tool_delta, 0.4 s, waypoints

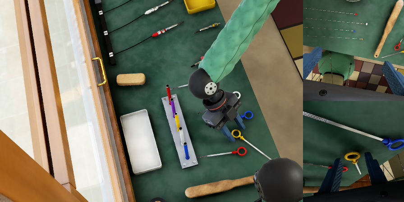R 91 1290 526, 43 82 -38, 67 0 75, 41. L 128 1008 225, 0 100 0, -24 0 97, 110. Camera 1311, -12 89 45, 99 13 0

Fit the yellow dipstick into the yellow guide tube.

R500500501501500501460 L500500500
